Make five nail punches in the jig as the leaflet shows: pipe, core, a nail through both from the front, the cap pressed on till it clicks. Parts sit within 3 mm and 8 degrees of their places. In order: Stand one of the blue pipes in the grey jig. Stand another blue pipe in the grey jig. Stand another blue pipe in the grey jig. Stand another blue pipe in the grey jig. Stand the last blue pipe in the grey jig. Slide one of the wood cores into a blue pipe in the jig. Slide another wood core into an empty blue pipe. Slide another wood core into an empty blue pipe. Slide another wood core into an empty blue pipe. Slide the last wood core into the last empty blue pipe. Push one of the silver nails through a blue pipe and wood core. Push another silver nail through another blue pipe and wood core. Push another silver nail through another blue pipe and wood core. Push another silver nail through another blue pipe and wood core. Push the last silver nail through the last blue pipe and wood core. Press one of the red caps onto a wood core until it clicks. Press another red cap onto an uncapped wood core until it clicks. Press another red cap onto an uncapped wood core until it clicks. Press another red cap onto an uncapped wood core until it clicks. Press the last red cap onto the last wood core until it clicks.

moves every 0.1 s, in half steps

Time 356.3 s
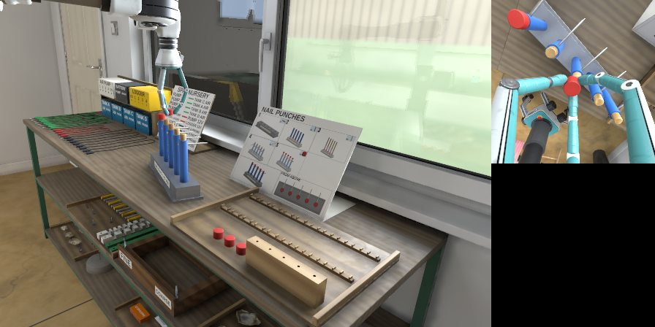C519 R436556558500600499568499427021t500483698i512507698m483509699e446476466

R458520576t499514495i483491493m522487491
R474520546t499513496i484492494m520488492
R487512521t499513496
Rt499513496i483491493m521487491
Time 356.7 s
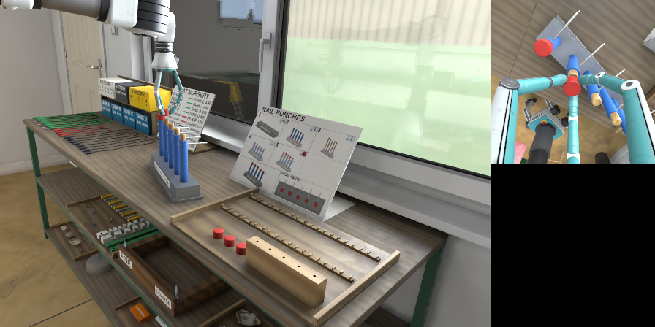C519 R431560568500600499568499427021t500483698i512508698m483510699e439482476

hold
hold
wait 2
R499496496
R500496494
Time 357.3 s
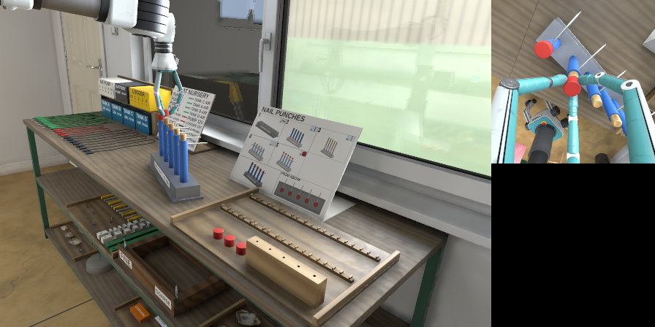C519 R431560568500600499568499427021t500483698i512507698m483510699e439482476

hold
hold
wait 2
R499498498
R499502498e495500506
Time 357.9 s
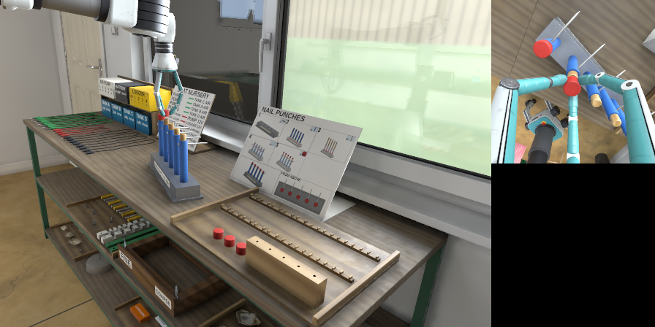C519 R431560568500600499568500427021t500483698i512507698m483510699e440482476

R500506500e494500508
R500510500t499513496m522487491
R499512498
R499512498
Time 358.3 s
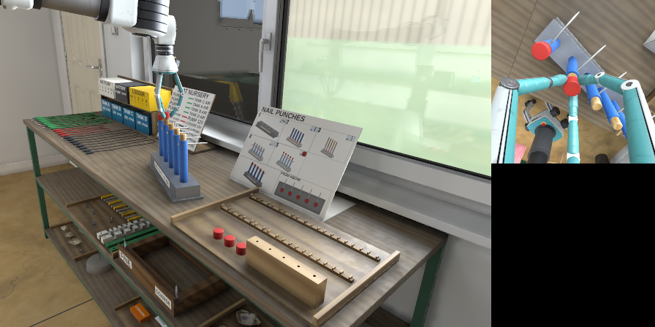C519 R431562569500600499568499427021t500483698i512507698m483510699e439482476

R499512496
R499512496
R499512496t499513496i484491494m523487491
R499512496
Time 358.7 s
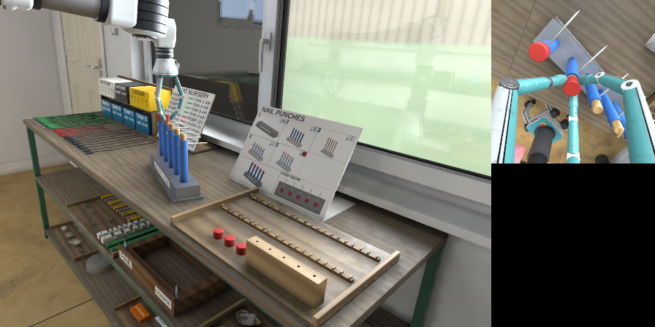C519 R432565569500600499568499427021t500483698i512507698m484510699e439482476

R497512497
R497512497
R498512499t499512497i484492494m522486491
R499512498
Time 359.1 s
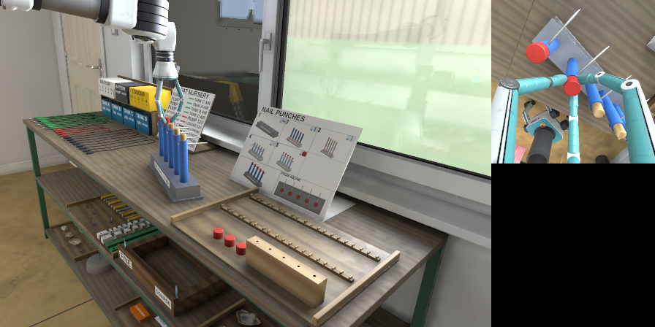C519 R431567569500600499568500427021t500483699i513507698m484510699e439483477

R499512496
R499512496t499514495i482492493m522485490
R499498498t499517495i479491492m525484489
R499496498t499518494i478490491m526483488
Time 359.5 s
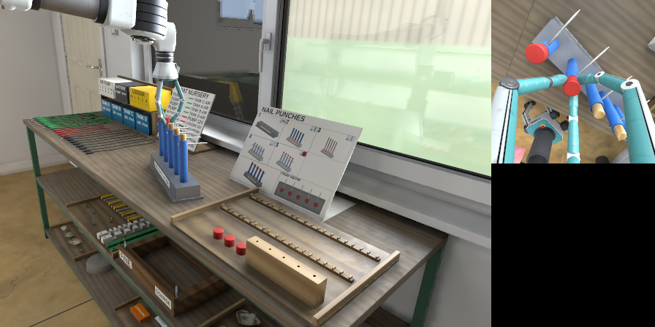C519 R432567569500600500568500427021t500483699i513507698m484510699e439483477

Rt499517494m524484489
Rt499517494
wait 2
R496498495t499515495i480491492m522485490
Rt500507498i491496497m510493496
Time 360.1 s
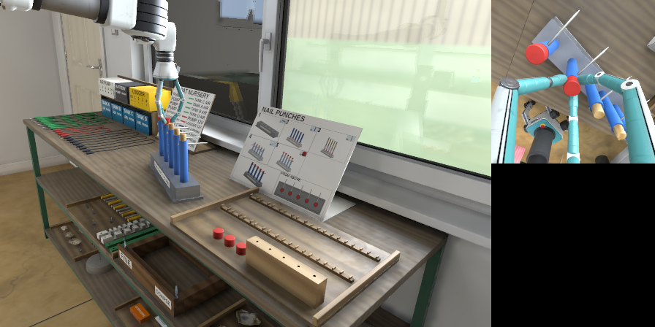C519 R432567569500600499568500427021t500483698i512507698m484510699e439483477

Rt500499500i501500500m500500501
Ri501500500m499500500
Rt500498500i501501500m499501500
Rt500498500i501501500m499501500
Rt500496500i503502500m497502500
